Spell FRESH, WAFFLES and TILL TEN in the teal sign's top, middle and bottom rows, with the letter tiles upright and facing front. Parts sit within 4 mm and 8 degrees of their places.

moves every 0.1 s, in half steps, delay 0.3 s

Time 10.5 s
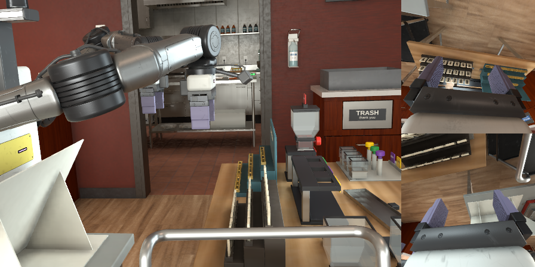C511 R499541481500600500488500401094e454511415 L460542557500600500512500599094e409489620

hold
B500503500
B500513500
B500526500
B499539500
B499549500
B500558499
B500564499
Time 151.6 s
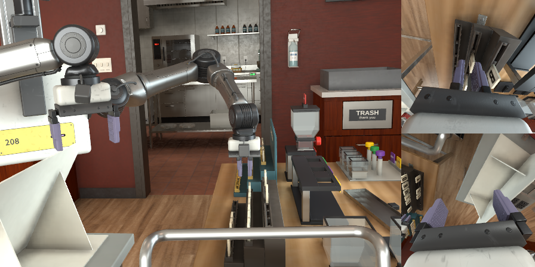C511 R444541439500600500412500452094e364511437 L528595553500600500599500489018e501512623

L506506498
L504504500
hold
hold
L500514500
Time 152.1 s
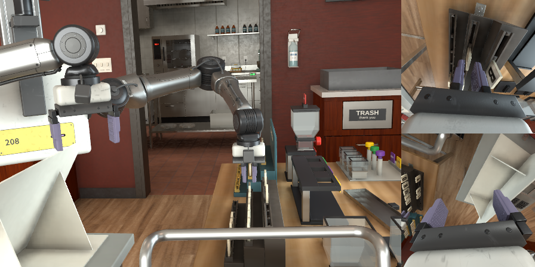C511 R444541439500600500412500452094e364511437 L531598550500600500599500489018e504519620

L502528500
L500530500
L500522500
L500510500
hold
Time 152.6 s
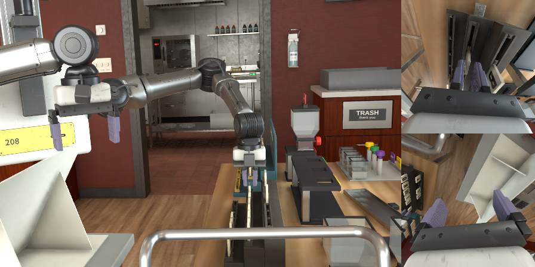C511 R444541439500600500412500452094e364511437 L531602550500600500599500489018e505520619

hold
L500500500500500500482
hold
hold
hold
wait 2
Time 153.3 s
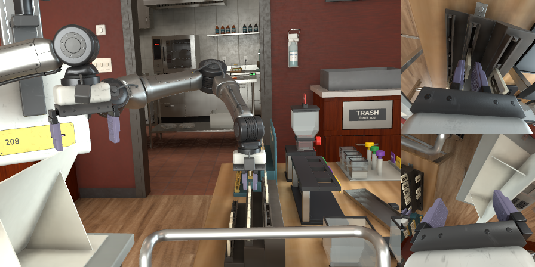C511 R444541439500600500412500452094e364511437 L531604550500600500599500489018e505522619

hold
hold
L500494500
L500482500
L498468500
L494458502
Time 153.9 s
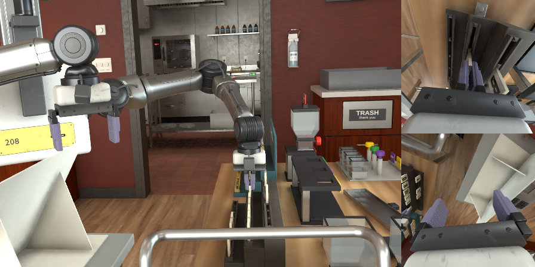C511 R444541439500600500412500452094e364511437 L531604550500600500599500489005e505522619

L486458507
L477466519
L474478536
L480494561
L491504584
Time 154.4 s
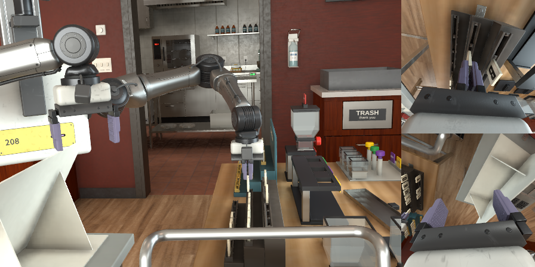C511 R444541439500600500412500452094e364511437 L529595551501600500599499489005e503517621

L500508602
L505510613e450450537
L507510619
L505510619
L505510619
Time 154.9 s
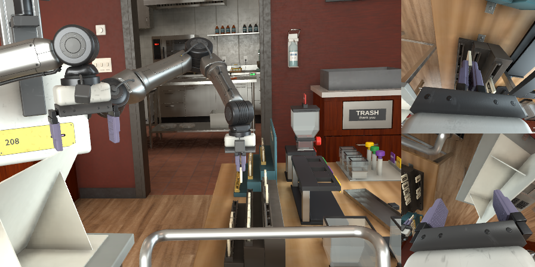C511 R444541439500600500412500452094e364511437 L526595573500600500599500489005e492500630

L505510619
L505510619
L507510619
L507510617
L505508617
